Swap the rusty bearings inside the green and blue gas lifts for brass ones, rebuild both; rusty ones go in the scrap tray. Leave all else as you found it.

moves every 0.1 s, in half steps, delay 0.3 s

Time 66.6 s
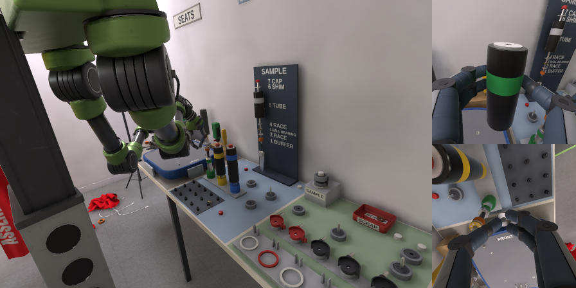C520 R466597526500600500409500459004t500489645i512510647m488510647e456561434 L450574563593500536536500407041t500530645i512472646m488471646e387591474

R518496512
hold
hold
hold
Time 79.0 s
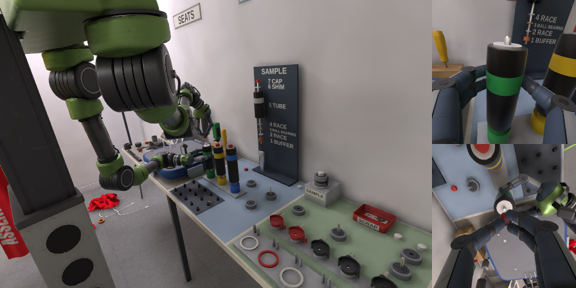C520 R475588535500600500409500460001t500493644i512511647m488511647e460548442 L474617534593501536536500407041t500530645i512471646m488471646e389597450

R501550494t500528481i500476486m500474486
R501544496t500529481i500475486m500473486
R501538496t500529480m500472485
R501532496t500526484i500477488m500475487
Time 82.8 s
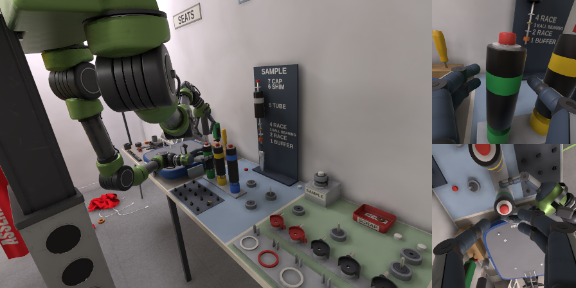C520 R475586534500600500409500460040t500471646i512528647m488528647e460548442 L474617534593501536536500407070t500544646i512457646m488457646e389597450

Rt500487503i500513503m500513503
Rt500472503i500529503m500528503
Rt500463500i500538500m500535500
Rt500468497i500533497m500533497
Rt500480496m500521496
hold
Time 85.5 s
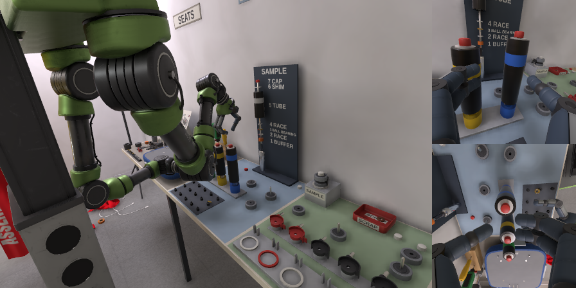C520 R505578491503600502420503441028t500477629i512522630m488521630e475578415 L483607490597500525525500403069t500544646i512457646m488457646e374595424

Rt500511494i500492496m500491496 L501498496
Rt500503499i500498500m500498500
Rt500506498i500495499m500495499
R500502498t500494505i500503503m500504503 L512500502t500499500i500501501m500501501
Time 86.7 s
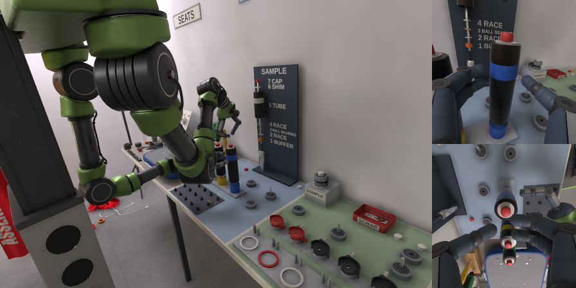C520 R506581492503600502420503441017t500482630i512517631m488517631e474579414 L498607489597500524524500403053t500535645i512465646m488465646e379597432

hold
hold
Lt500496500i500504500m500504500
Lt500488500i500512500m500512500
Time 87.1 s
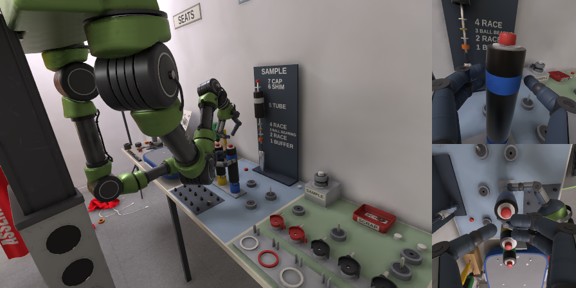C520 R506582492503600502420503441017t500482630i512517631m488517631e474579413 L504607491597500524524500403059t500539645i512463646m488463646e382597437

Lt500488500
Lt500492500i500507500m500507500
Lt500491497i500506498m500506498
Lt500475490i500518494m500519494
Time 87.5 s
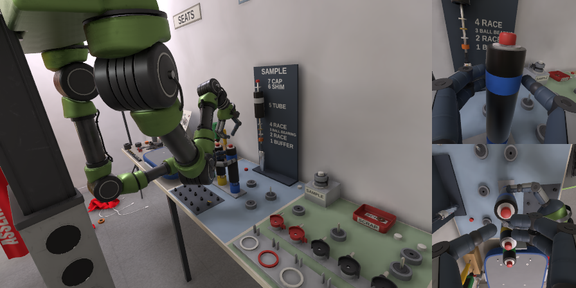C520 R506582492503600502420503441017t500482630i512517631m488517631e474579413 L504607491597500524524500403051t500535645i512466646m488466646e383597437

Lt500462481i500530489m500530489
Li500531489m500531489
Lt500463482i500534488m500534488
Lm500535487
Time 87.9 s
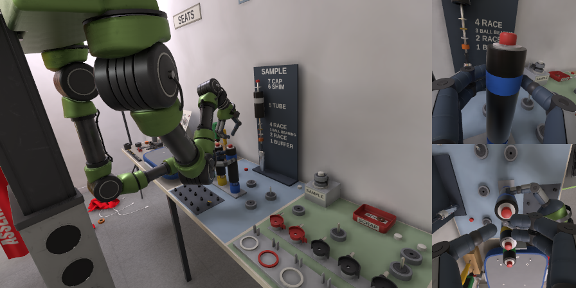C520 R506582492503600502420503441017t500482630i512517631m488517631e474579413 L504607491597500524524500403042t500529644i512469646m488469646e383597437

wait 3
R499516496
R499534496
R499552496
R499558496
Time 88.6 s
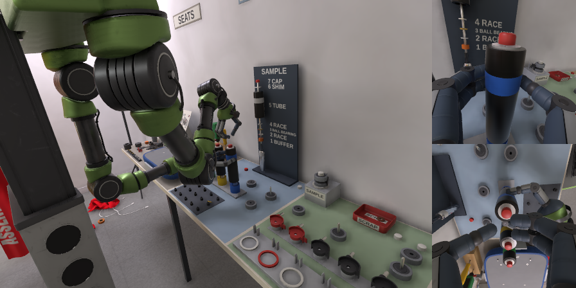C520 R506582492503600502420503441017t500482630i512517631m488517631e474579413 L504607491597500524524500403041t500528644i512469646m488469646e383597437

R499554496
R498542498
hold
hold
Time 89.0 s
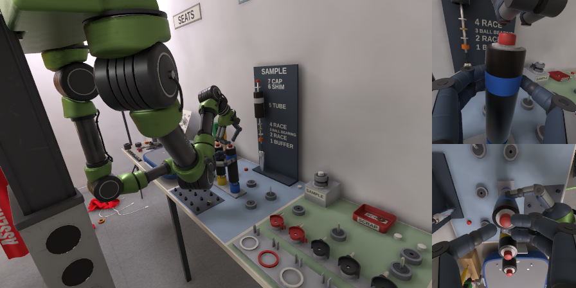C520 R506590491503600502420503441018t500482630i512517631m488517631e473582410 L504607491597500524524500403041t500528644i512469646m488469646e383597437

R498502498
hold
hold
hold
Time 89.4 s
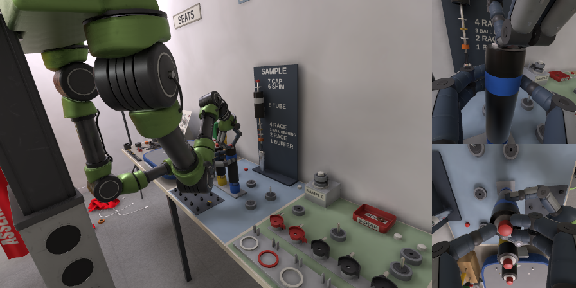C520 R505594491503600502420503441017t500482630i512517631m488517631e473583408 L504607491597500524524500403041t500528644i512469646m488469646e383597437

hold
R498500498m500501500
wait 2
Rt500505500i500495500m500495500
hold
R500500498t500501500i500495500m500495500
Rt500505497i500497499m500497499
Rt500515490i500491495m500491495
Rt500522482i500485490m500485490
Rt500523482i500484490m500484490 Lt500464484i500535487
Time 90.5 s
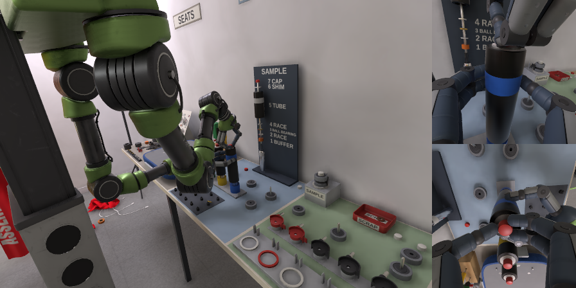C520 R505594491503600502420503441013t500484630i512513631m488514631e473583407 L504607491597500524524500403041t500528644i512469646m488469646e383597437

hold
Rm500484491
hold
R498494498
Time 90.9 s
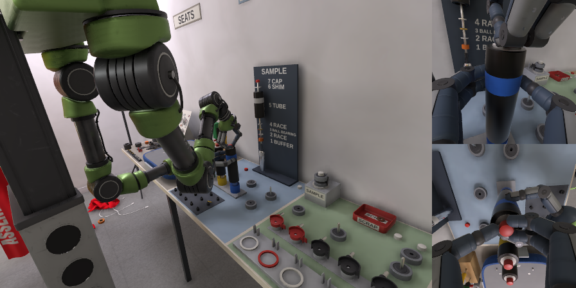C520 R506595492503600502420504441010t500485629i512512629m488513629e473583407 L504607491597500524524500403041t500528644i512469646m488469646e382597437

R498488498
R498482498
R498476498
R498470498
R496464497
R498458498t500521484
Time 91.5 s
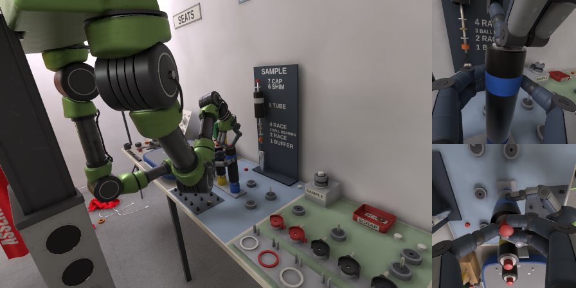C520 R505594492503600502420503441010t500485629i512512630m488513630e473583407 L504607491597500524524500403041t500528644i512470646m488470646e382597436

R498460498t500516489i500487492m500485491
R500464498t500514492m500483490
R500458498t500512494
R500460498t500509497i500490494m500486492
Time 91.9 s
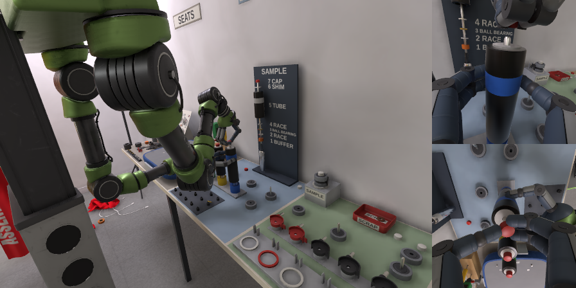C520 R505589491503600502420504441006t500490625i512511630m488514631e473582409 L504607491597500524524500403041t500528644i512470646m488470646e382597436

hold
Rt500510495
Rm500487492
hold
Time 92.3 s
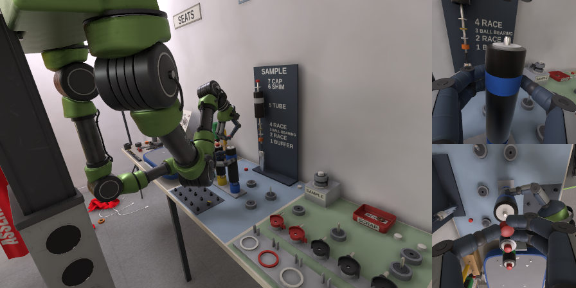C520 R505583492503600502420503441007t500488627i512511630m488514631e474580412 L504607491597500524524500403041t500528644i512470646m488470646e383597437

Ri500491495m500488493
R499498496t500510494i500492495
R497496485
R491496472t500510495
R486516448
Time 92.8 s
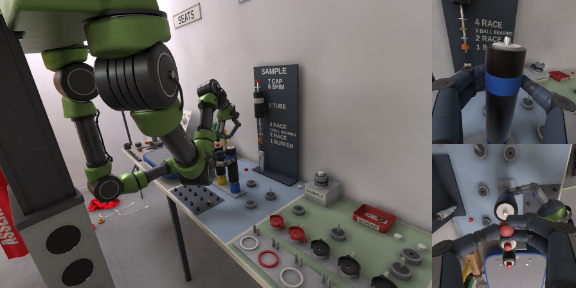C520 R505583491503600502420503441008t500488628i512511630m488513631e474580413 L504607491597500524524500403041t500528644i512470646m488470646e383597437

R479540429500502500500
R474568413500506500500
R471586411500508500500
R468598412500510500500
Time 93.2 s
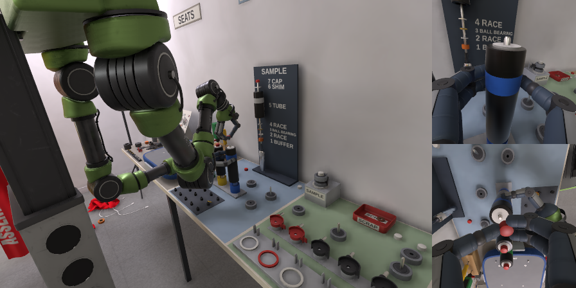C520 R504583488503600502420504441008t500487628i512511630m488513631e473581411 L504607491597500524524500403041t500528644i512470646m488470646e383597437

R467606418500510500500
R466610422498512500500 L498488498
R465614428498512500500 L498474498
R466618436500512500500 L498456498
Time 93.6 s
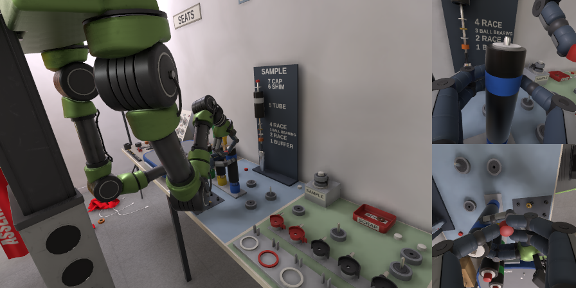C520 R500597473503600502417504444008t500487628i512511630m488513631e469590395 L504607491597500524524500403041t500528644i512470646m488470646e383597437

R464620442500512500500 L500440498
R463624448500510500500 L498416498
R464624456500508500500 L498396498
R464624464500506500500 L498380498
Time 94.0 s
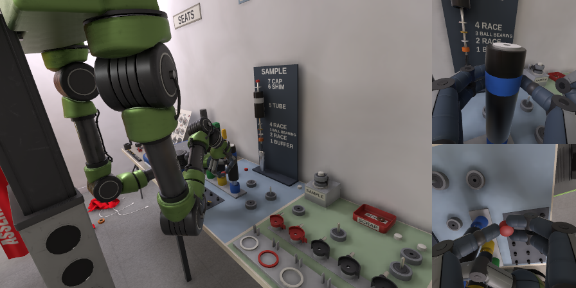C520 R494616462503600502414504450008t500487628i512511630m488513631e465596377 L504603491597501524524500403041t500528644i512470646m488470646e382597436

R467620473500506500500 L500374498
R475602483 L500372498
R483580491 L498370498
R491560496 L498372498
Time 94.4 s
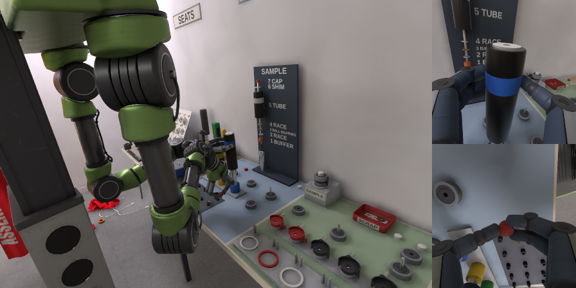C520 R489636455503600501411503454008t500487628i512511630m488513631e462597363 L504587491597501524524500403041t500528644i512470646m488470646e382597436

R494546497 L498378498
R496538497 L498394498
R498530498 L498418498
Ri500492496m500488492 L498448498
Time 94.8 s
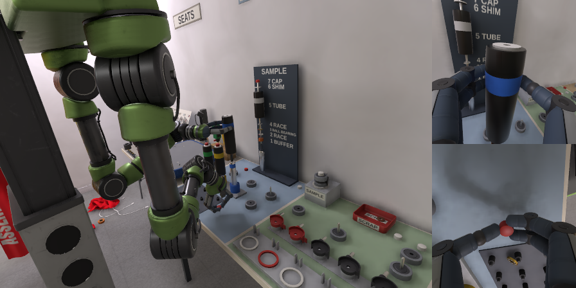C520 R486649454503600501411503455008t500487628i512511630m488513631e462597360 L504567491597501524524500403041t500528644i512470646m488470646e386597439

hold
hold
Lt500465485i500535486m500535486
hold
